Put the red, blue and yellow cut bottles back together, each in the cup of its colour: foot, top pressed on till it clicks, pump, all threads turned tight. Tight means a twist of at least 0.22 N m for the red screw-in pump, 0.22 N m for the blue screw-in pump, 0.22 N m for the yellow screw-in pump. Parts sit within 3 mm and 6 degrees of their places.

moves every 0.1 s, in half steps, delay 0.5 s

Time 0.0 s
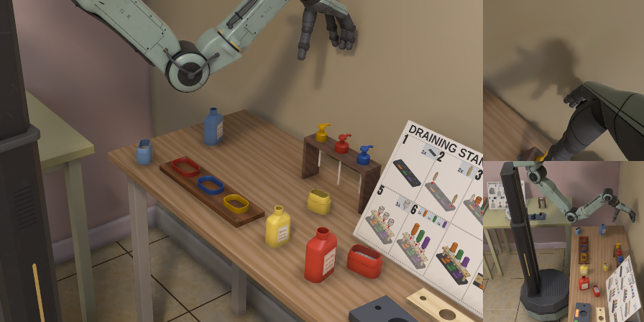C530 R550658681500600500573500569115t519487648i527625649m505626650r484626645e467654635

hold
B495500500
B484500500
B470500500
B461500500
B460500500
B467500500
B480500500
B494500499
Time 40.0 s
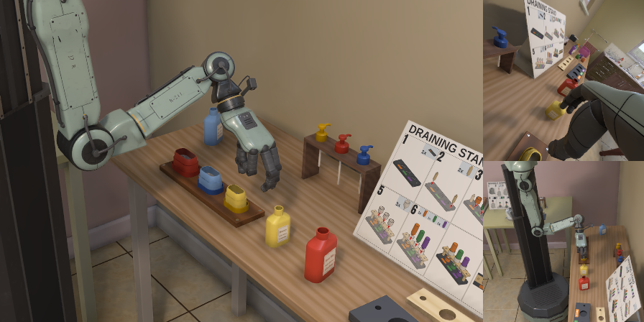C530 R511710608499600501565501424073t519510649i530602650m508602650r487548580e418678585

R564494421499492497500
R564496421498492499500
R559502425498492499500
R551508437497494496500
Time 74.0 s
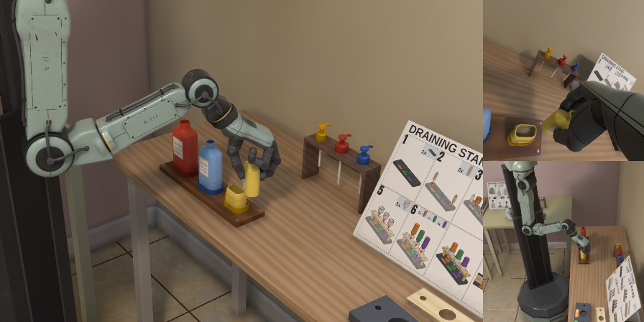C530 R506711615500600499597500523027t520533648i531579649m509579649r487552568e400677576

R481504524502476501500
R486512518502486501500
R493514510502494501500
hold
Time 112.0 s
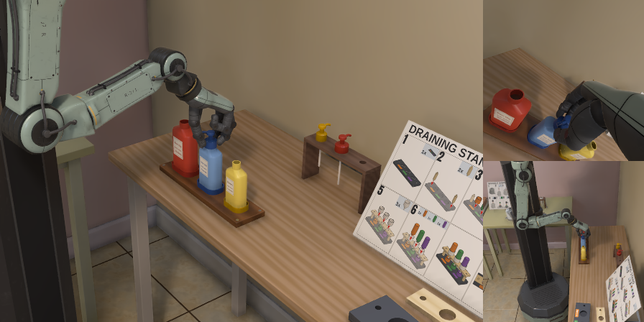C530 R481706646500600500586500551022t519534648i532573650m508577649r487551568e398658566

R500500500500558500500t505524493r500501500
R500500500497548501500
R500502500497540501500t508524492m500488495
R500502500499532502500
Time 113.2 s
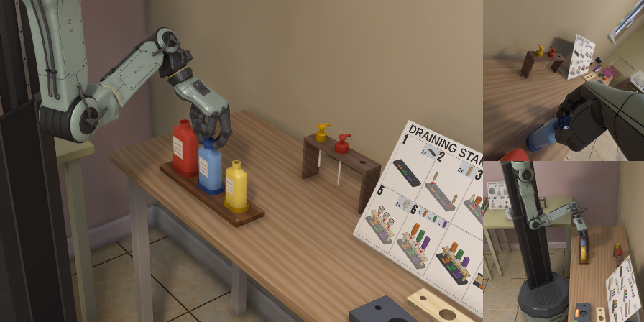C530 R481706646501600500587500452022t516534648i532572650m509578650r487552568e412660581

hold
hold
R499500497500508500500t515525492i497489496m498485494
R498500499500514500500
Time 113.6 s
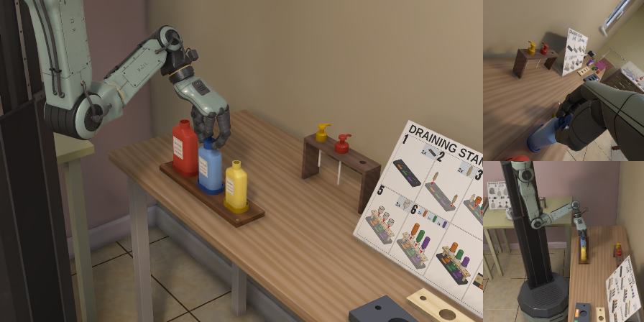C530 R481706646500600500581500442022t516534648i531572649m509578650r487552568e414660585

R498500499499514502500
R499502497499510502500t516524492
R499502497499508502500
hold
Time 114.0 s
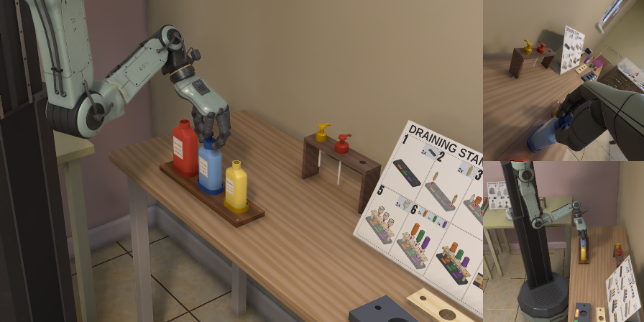C530 R481706646500600500580500439022t515535648i532572650m509579650r487552568e415660585

R497500496
hold
Rt512517495i497491497m499487495
Rt504506499i499497499m500495499
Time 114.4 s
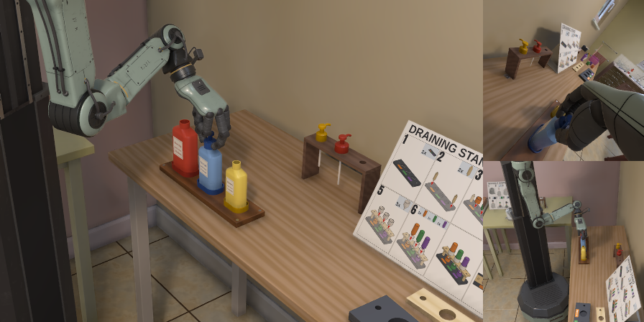C530 R481706647501600501576500435022t516535648i532572650m508580650r487552568e415660587

Rt500499500i500501500m501500500
Rm500501500
Rt501500500i500501500
Rt501500500i500501500m499501500
Rt501498500i500503500m500503500
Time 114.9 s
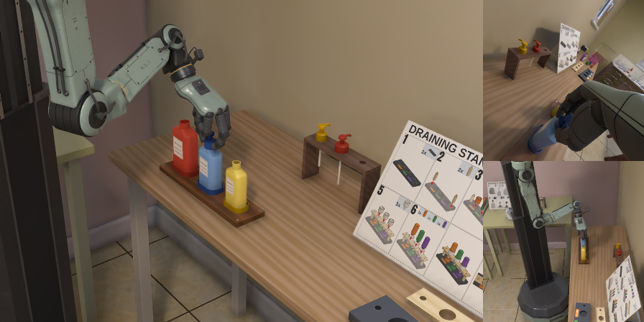C530 R481706647501600500576499434022t517535647i532573650m508580650r487552568e415660587

Rt503493501i500509500m500507500r500499503
Rt504488501i500517500m500509500r500499506
Rt503487501i499516500m500510500r500499506
Rr500499506
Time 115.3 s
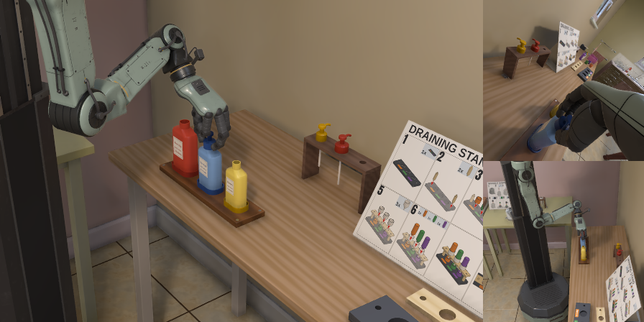C530 R481706646501600500575500433026t515533647i532574650m508582650r487552568e416660587

Rt500497500i499503500m500502499r500498505
Rr500498505
Rm500499500
R500498500
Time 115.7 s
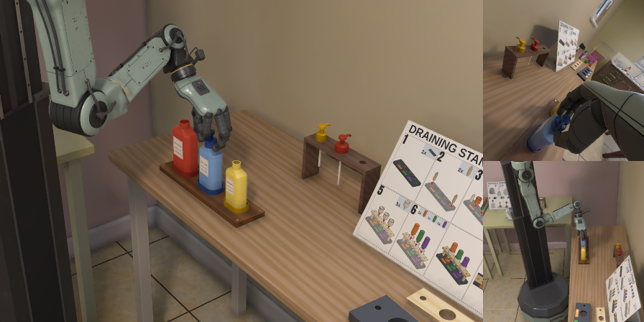C530 R481706646500600500574500433040t518527648i532584650m508588650r487551571e416660588

R500488500500496500500
R500472500500490500500
R503448499500482500500
R513430500500476500500
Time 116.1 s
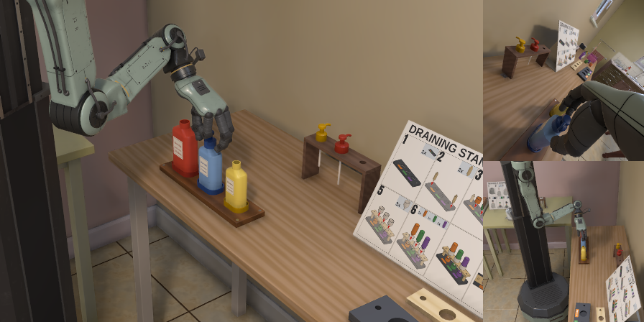C530 R481706646500600500574500433056t519519649i531593650m508594650r487549578e416660588

R546438502500482500500
R582458502500492500500
R601480505
R605494505498504499500
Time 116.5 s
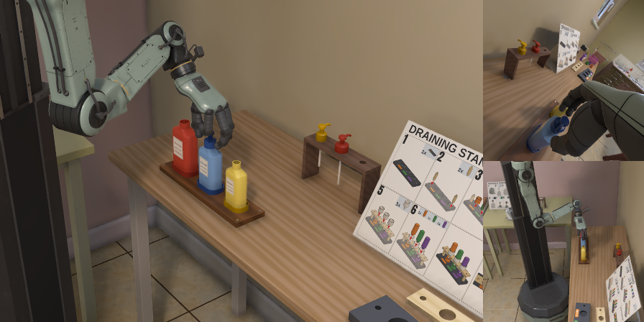C530 R481703646500600500576500435055t519519649i531593650m508593650r487548579e416660587

R606500504498508499500
R606504504501508498500
R606508504501508498500
R606510504499508497500
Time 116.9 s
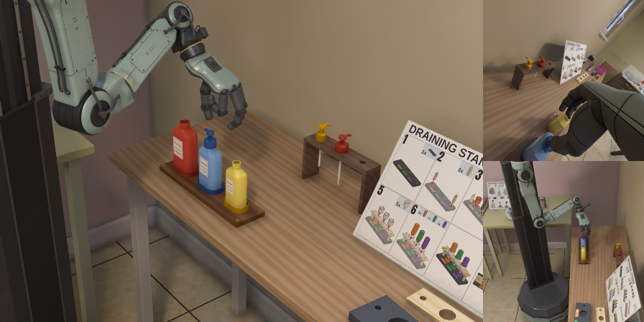C530 R491690646500600501584501446055t519519649i531593650m508593650r487548579e419660591

R606512504499506497500
R605512505501506498500
R606512504502508496500
R605512503502508496500
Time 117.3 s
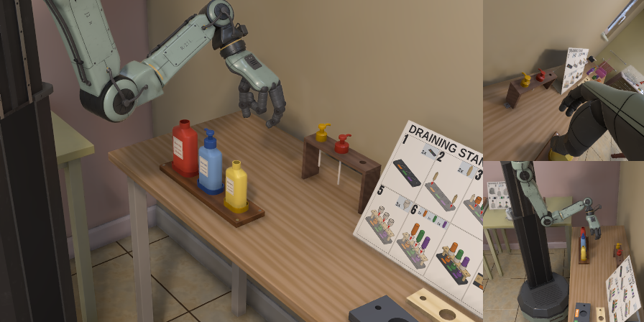C530 R514690648499600500582501442055t519519649i531593650m508593650r487548579e431656601

R597512504501508498500
R586510504501506498500
R562506503499504497500
R538504502
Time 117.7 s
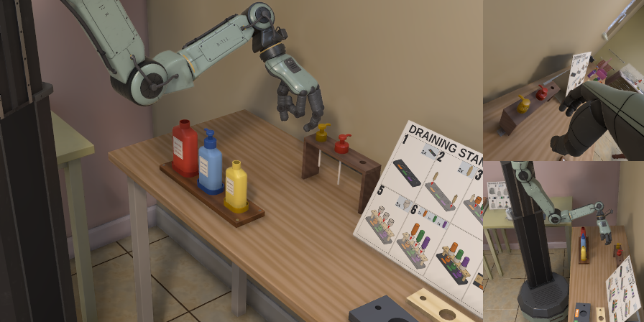C530 R538692648499600500579501438055t519519649i531593650m508593650r487548579e447650610

R517502502501502498500
hold
hold
R498502499
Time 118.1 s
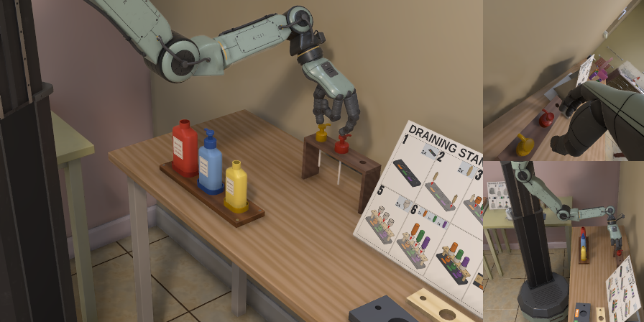C530 R559695649499600500575501434055t519519649i531593650m508593650r487548579e463639617

hold
hold
R500512500m500499500
R500528500t501506500i500497500m500497500r500500499
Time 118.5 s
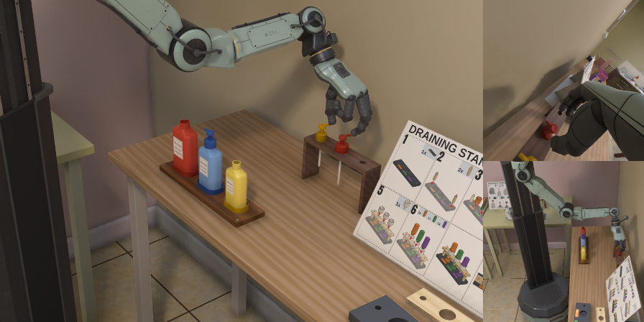C530 R565695649500600500574500433055t519519649i531593650m508593650r487548579e468635619

R500546500t500501500i500498500m500498500r500500501
R500558500t500504500i500498500m500498500r499500500
R500552500t500499500m501500500r500500501
R500534500
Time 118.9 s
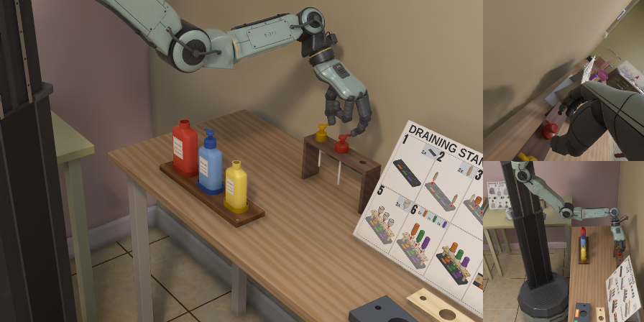C530 R565695649500600500574500433055t519519649i531593650m508593650r487548579e468635618

R500514500
R498504499
R498500499m499500500
hold
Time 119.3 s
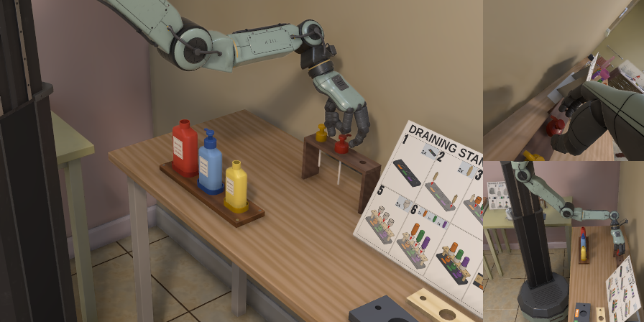C530 R565705649499600500574500433050t519522649i531591650m508591650r487548580e469634619

hold
hold
Rt500503500i500496500m500496500
Rt500505500i500495500m500495500
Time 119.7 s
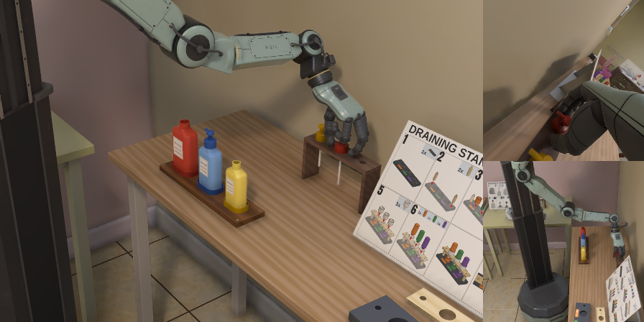C530 R565710649500600500574500433051t519521649i531591650m509591650r487548580e470633620

Ri500495500m500495500
Rt500504500i500495500m500495500
Rt500504500i500495500m500495500
Rt500504500i500495500m500495500
Rt500504500i500495500m500495500
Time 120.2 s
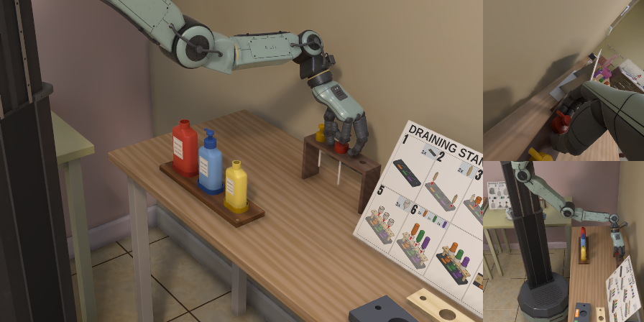C530 R565710649500600500574500433047t519522649i531589650m508589650r487548580e469633620

Rt500504500i500495500m500495500
Rt500501500i500498500m500495500
Rm500499500
Rt501511498i499495499m500496498r500500498
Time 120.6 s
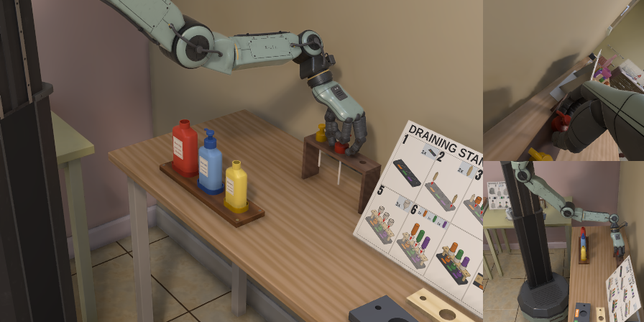C530 R565710649500600500574500433036t520528649i531582650m508582650r487548580e469633620

Rt502521494i498491497m500492496r500500496
Rt502523494i498489497m500491496
Ri499488497m500490496r500500496
R500492500t501521494r500500497
R500480500r500500497
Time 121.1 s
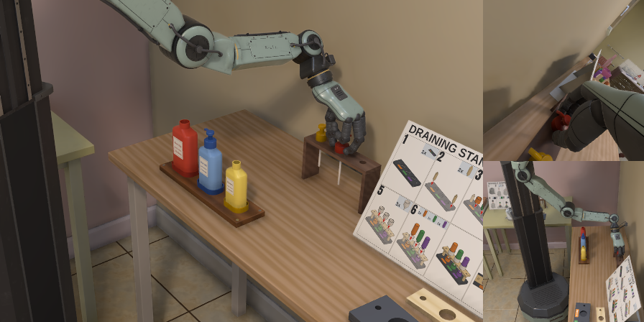C530 R565710649500600500574500433030t519529649i531579650m508578650r487548580e469633620

R500460500r500500497
R500434500500498500500
R500420500500490500500t502523494i498488496m499489496r500501497
R498418499500478500500t502525493i497487496m499488496r500501497
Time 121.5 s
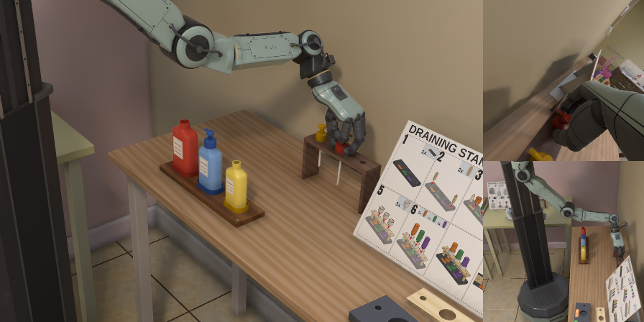C530 R565710649500600500574500433027t520532648i531578650m508577650r487548576e469633620

R498424499500468500500
R498438499500464500500r500501498
R493450501500464500500r500502499
R483456502499464502500
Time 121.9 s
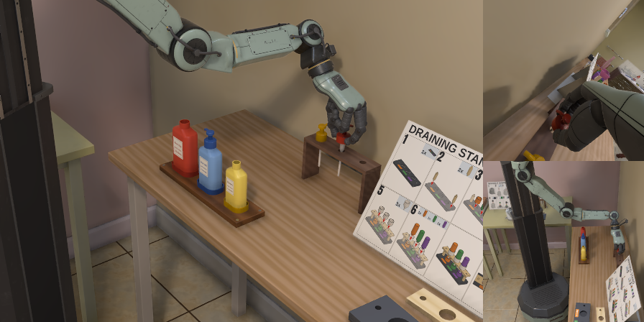C530 R565701650500600500575500434026t520532648i532578650m508577650r487548572e468635618

R472462506499464502500
R462468507500464500500
R455474508500464500500
R455480508502464501500
